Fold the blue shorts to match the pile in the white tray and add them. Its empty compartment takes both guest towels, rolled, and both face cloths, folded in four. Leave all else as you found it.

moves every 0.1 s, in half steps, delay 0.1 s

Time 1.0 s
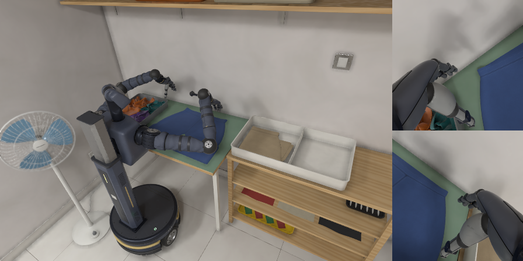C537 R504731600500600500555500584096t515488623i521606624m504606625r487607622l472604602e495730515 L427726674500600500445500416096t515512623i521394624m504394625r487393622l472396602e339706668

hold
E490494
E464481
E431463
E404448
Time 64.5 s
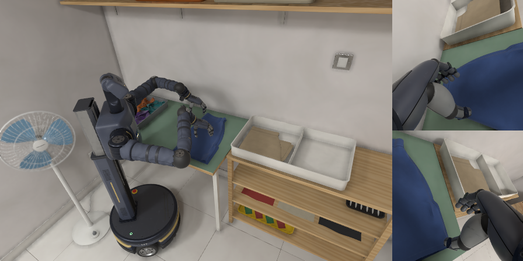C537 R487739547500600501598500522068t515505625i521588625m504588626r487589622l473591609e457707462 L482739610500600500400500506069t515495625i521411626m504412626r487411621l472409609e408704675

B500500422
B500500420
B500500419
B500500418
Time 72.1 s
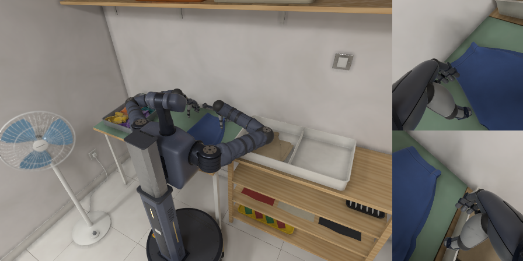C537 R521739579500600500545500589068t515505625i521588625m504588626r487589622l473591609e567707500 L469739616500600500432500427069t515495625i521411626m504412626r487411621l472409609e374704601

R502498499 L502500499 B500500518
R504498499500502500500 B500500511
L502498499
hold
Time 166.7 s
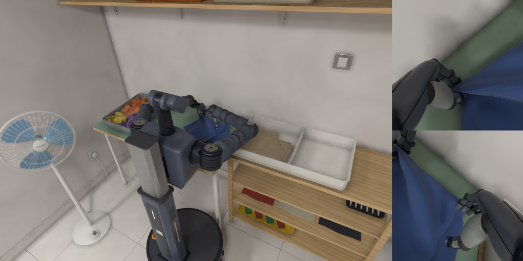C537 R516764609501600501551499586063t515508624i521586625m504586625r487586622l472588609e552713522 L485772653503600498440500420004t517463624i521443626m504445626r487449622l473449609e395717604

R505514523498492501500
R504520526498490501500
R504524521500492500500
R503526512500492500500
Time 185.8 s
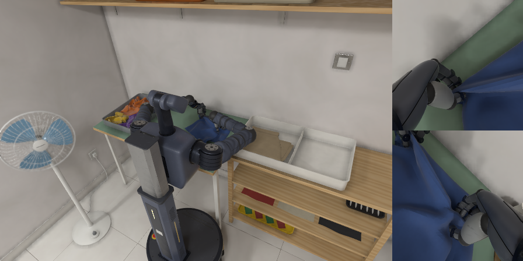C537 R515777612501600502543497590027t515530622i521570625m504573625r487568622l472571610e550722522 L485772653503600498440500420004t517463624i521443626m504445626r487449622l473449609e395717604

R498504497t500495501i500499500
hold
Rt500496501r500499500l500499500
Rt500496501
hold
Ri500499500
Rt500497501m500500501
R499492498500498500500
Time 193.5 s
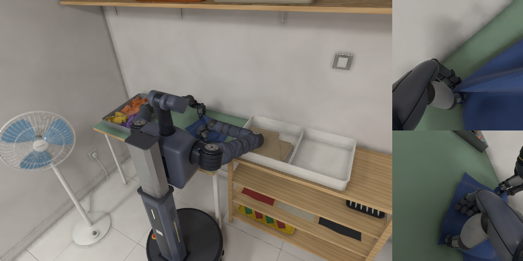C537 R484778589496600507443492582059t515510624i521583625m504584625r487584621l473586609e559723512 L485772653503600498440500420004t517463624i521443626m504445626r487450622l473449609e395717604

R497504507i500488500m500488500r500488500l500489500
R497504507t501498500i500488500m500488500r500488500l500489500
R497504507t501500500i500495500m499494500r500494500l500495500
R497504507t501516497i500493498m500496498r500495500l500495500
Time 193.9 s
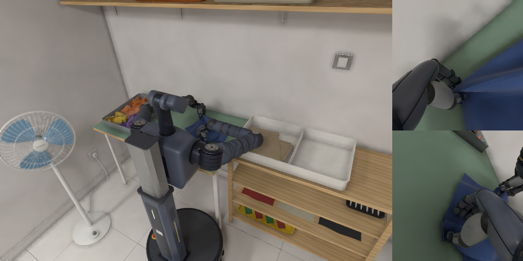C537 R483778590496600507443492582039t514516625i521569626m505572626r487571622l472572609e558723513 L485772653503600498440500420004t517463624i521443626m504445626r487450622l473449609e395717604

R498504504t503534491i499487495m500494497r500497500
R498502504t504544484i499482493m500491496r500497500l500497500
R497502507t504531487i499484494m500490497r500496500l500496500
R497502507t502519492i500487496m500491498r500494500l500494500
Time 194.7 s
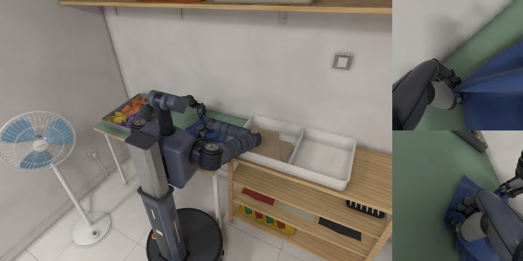C537 R482778592496600507443492582000t517544619i522558624m504557622r487559622l472561609e557724515 L485772653503600498440500420004t517463624i521443626m504445626r487450622l473449609e395717604

R496504505t500503500i498491498r500495500l500496500
R497502507t500500501i499493499m500499502r500495500l501497500 L500500500
Rt500498501i500494499m500500501l501497500
R499504503t499498501i500495499m500501501r500497500
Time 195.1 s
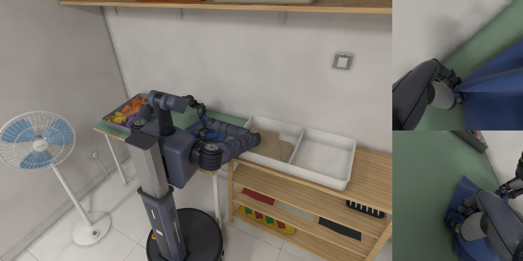C537 R481778593496600507443492582000t516541621i521557625m504555623r487554622l472556609e556724516 L485772653503600498440500420004t517463624i521443626m504445626r487450622l473449609e395717604

Rt499498501i500496499l500498500
R500506500t499497501i500497499
Rt500497501i500498499
Rt500498501i500499500m500502502
Rt500498501
hold
R500500500r500498499l500499500
R500498500497502499500
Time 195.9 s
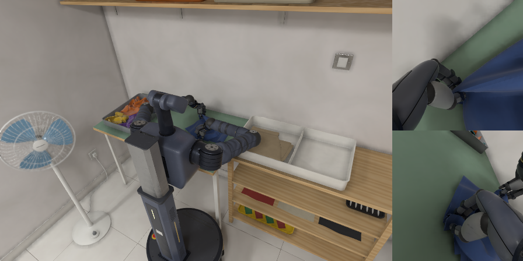C537 R481778593496600507443491582005t515535624i521555625m504553624r487552622l472553609e555724516 L485772653503600498440500420004t517463624i521443626m504445626r487450622l473449609e395717604

R500498500496502500500
hold
hold
hold
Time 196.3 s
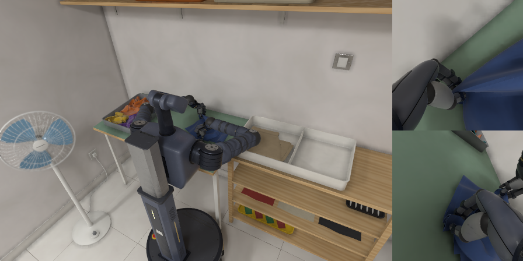C537 R481778593496600505444493583005t515534624i521554625m504554624r487550621l472552609e555723516 L485772653503600498440500420004t517463624i521443626m504445626r487450622l473449609e395717604

Rt500504499i500497499m500501500
Rt501508498i500495499m500499500
Rt501512497i499494498m500498500
Rt501511497i499494498m500498500l500499500
Rt501511497i499493498r500498500
Rm500498499l500498500
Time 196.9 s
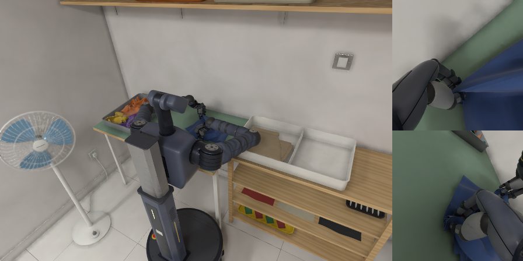C537 R481778593496600505444493583001t515537624i521553626m504553625r487549621l472551609e555723516 L485772653503600498440500420004t517463624i521443626m504445626r487450622l473449609e395717604

Ri500492497
Rt501512496m500497499r501498500
Rl500499500
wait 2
R504490500499500498500
R510476501
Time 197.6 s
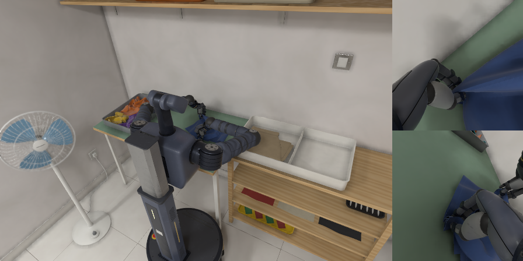C537 R481778593496600505444493583000t515538624i522553625m504552624r488547621l472549610e555723516 L485772653503600498440500420004t517463624i521443626m504445626r487450622l473449609e395717604

R514462500498498497500
R517454501 L500498500
R521450503499500498500
R524452504500502500500 L500498500
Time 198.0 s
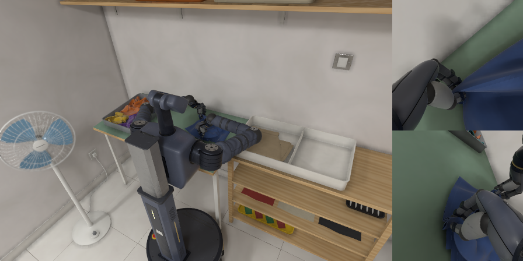C537 R484770593498600504443495582000t515538624i522553625m504552624r488547621l472549610e557719516 L485772653503600498440500420004t517463624i521443626m504445626r487450622l473449609e395717604

R527454502503504501500 L500498500
R532454501506504501500 L500496500
R534454502507504500500
R535456504507504500500e523476476 L500496500
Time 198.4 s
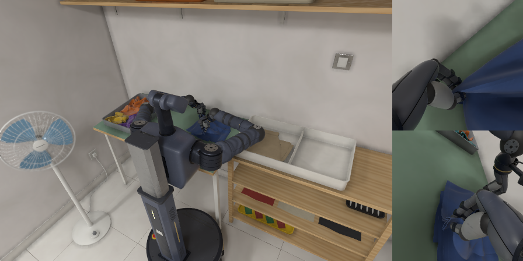C537 R491759594497600507445493583000t515538624i522553625m504552625r488547621l472549610e561713512 L485772653503600498440500420004t517463624i521443626m504445626r487450622l473449609e395717604

R535458504508504502500e519478478 L500496500
R535458504507504503500e520484476 L500494500
R536460505506504501500e514486481 L500494500
R537460510507504500500e514482481 L500494500
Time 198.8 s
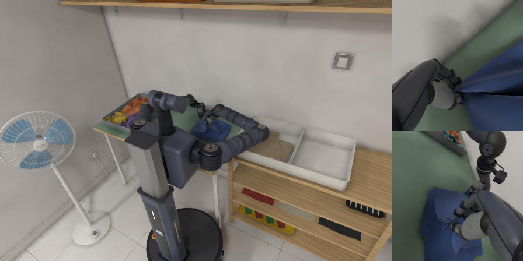C537 R497751595496599512448488584000t515538624i522553625m504552625r488547622l472549610e565710509 L485771653503600498440500420004t517463624i521443626m504445626r487450622l473449609e395716604

R534460512507504500500 L500496500
R532460513507506500500 L500496500
R527460516507506500500 L500494500
R523462518507506500500 L500494500
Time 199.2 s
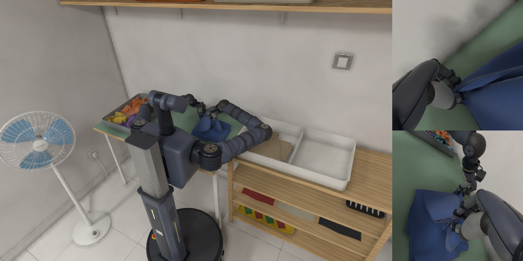C537 R506741598497598518451483586000t515538624i522553625m504552625r488548622l472549610e567705505 L485770653503600498440500420004t517463624i521443626m504445626r487450622l473449609e395716604

R524460523507506500500 L498494501
R525458524507508500500 L498494501
R523458526509508499500 L500492500
R524460527509508499500 L500492500
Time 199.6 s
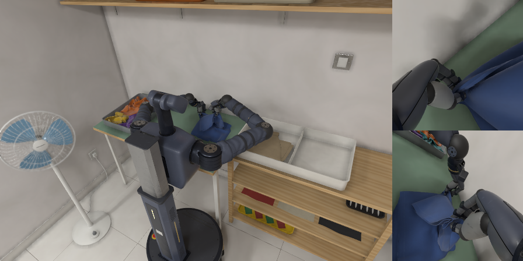C537 R510734603497597523455478587000t515538624i522553625m504552625r488548622l472549610e567703505 L485769653503600498440500420004t517463624i521443626m504445626r487450622l473449609e395715604

R525460529508506497500 L500492500
R524460530506506498500 L498492501
R525462532507508500500 L498490501
R526466533509508499500e494484509 L498490501
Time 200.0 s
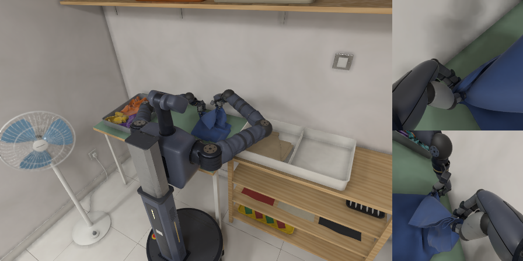C537 R516725609499596528459474588000t515538624i522553625m504553625r488547622l472549610e566700507 L485767653503600498440500420004t518463624i522443626m504445626r487450622l473449609e395715604

R526468533508508497500e492482510 L500490500
R526470533508508497500e490486514 L499492498
R524474534509508499500e490490514 L497492499
R523474537511508498500 L498490501
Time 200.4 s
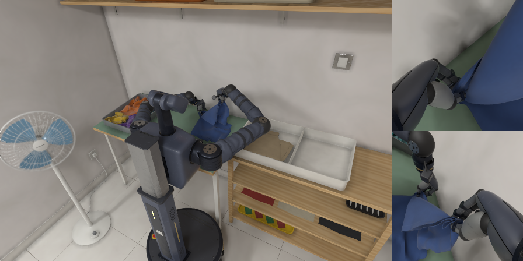C537 R522718618502594534465469588000t514538624i522553625m504554626r488547621l472549610e564697510 L485765653503600498440500420004t518463624i522443626m504445626r487450622l473449609e394714604

R526478538510508496500 L500492500
R527480540510508496500 L500492500
R524482542512506497500 L500492500
R525482543512506497500 L498494501
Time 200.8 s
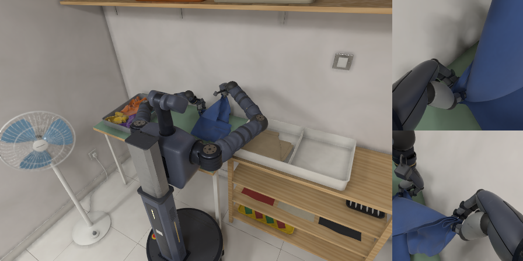C537 R527714625506592539468464588001t514538624i522553625m504554626r488547621l472549610e561696513 L485763653503600498440500420004t518463624i522443626m504445626r487450622l473449609e394713604

R525484543510508496500 L498494501i499511496
R527486542510508496500 L498494501
R520490535508506497500 L498494501
R515494524506504498500 Lm501505498
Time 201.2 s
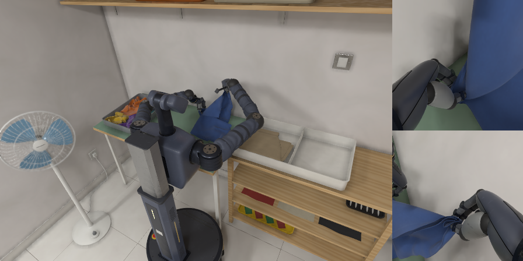C537 R532710635509588546472458586001t514538624i522553625m504555626r488547621l472549610e557696518 L485761653503600498440500420003t518462624i522443626m504445626r487450622l473449609e395713604

R509494511
R504496502 L497500499
hold
hold
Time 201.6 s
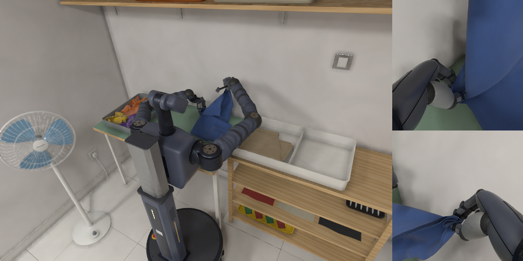C537 R534710639511587548473456586001t515538624i522553625m504555626r488547621l472549610e555696520 L486760653503600498440500420003t519462624i522442626m504445626r487451622l473449609e395712604

hold
hold
hold
hold
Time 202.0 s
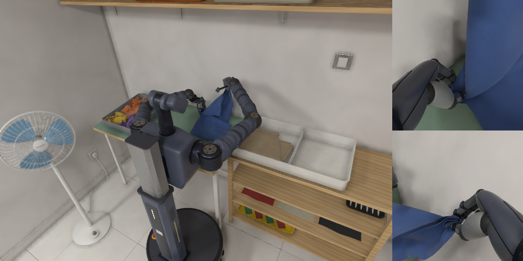C537 R534710639511587548473456586001t515538624i522553625m504555626r488547621l472549610e555697520 L485760653503600498440500420003t519462624i522442626m504445626r487451622l473449609e394712604

hold
hold
hold
hold
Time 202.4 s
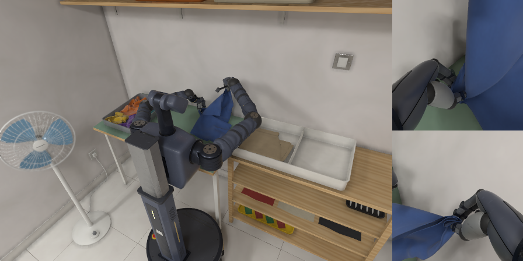C537 R534710639511587548473456586001t515538624i522553625m504555626r488547621l472549610e555697520 L485760653503600498440500420003t519462624i522442626m504445626r487451622l473449609e394712604

hold
hold
hold
hold
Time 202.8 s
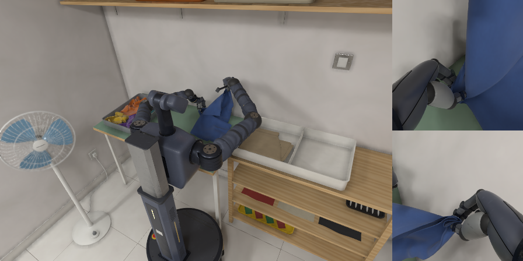C537 R534710639511587548473456586001t515538624i522553625m504555626r488547621l472549610e555697520 L485760653503600498440500420003t519462624i522442626m504445626r487451622l473449609e394712604

R506508501499500498500 L498512501
R512522504497498499500 L498522501
R517536508496496500500 L496530500
R520544509494496502500 L496534500
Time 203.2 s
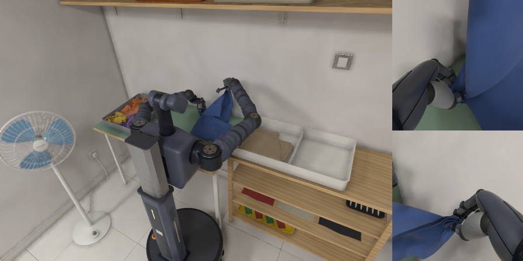C537 R535712639511588547472457586001t515538624i522553625m504555626r488547621l472549610e555698520 L485762653503600498440500420003t519462624i522442626m504445626r487451622l473449609e395713604

R517548504492496503500e497516502 L496534500
R513548499491494501500 L497530499
R510552496493492500500 L499528498
R507556496492492503500 L499526498
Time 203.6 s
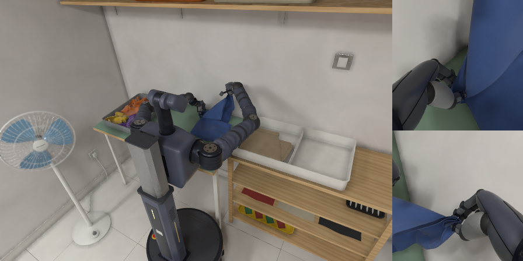C537 R538724640508590542469462587001t515538624i522553625m504554626r488547621l472549610e554703522 L485769654503600498440500420003t519462624i522442626m504445626r487451622l473449609e395716604

R506550494492492503500 L499518498
R501540490491492501500 L499510498
R495530477491492501500
R489524467492492503500
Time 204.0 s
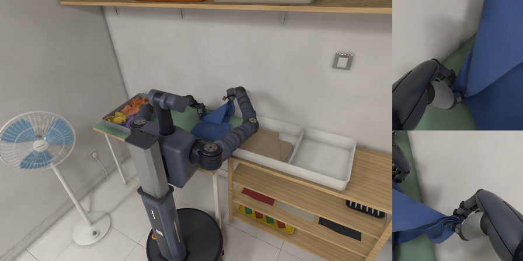C537 R539734639504593537464467587001t515538624i522553625m504554626r488547621l472549610e554708522 L485772654503600498440500420003t518462624i522442626m504445626r487451622l473449609e395717603

R484522456492494503500
R480518449490494504500
R478518446490492504500e531504466
R476520447490492504500e527504469
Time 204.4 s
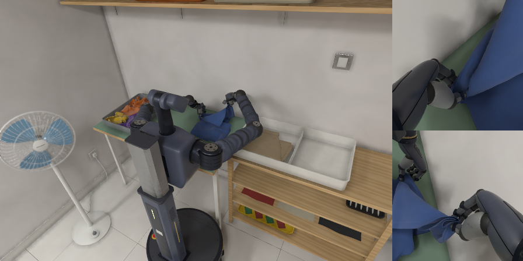C537 R535739629500595531460471587001t515538624i522553625m504554626r488547621l472549610e560710515 L485772653503600498440500420003t518462624i522443626m504445626r487451622l473449609e395717603

R476520451490494504500e522504472
R477522456492494503500
R479526459492494503500
R480528461492494503500
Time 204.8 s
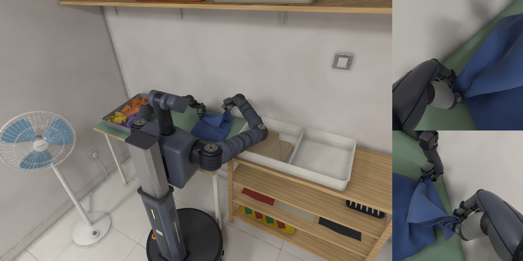C537 R531743619497596526457475587001t515538624i522553625m504554625r488547621l472549610e563711510 L485772653503600498440500420003t518462624i522443626m504445626r487451622l473449609e395717603

R478528462492494503500
R480530461491494501500
R478528462491494501500
R479528463492494503500
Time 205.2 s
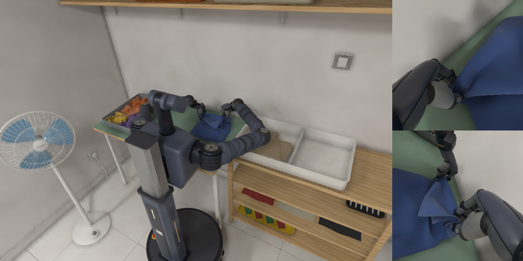C537 R525750610495598520453480586001t515538624i522553625m504554625r488547621l472549610e566714505 L485772653503600498440500420003t518462624i522443626m504445626r487451622l473449609e395717603

R478530464492494503500
R479532466492494503500e508506486
R479532466494494502500
R477532467494496499500
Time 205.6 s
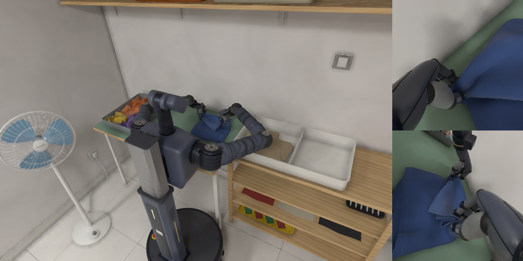C537 R521756603493599515450484585001t515538624i522553625m504554625r488547621l472549610e568716502 L485772653503600498440500420003t518462624i522443626m504445626r487451622l473449609e395718603

R474534469494496499500
R475536471493496500500
R473536472494496502500
R474536474496496500500
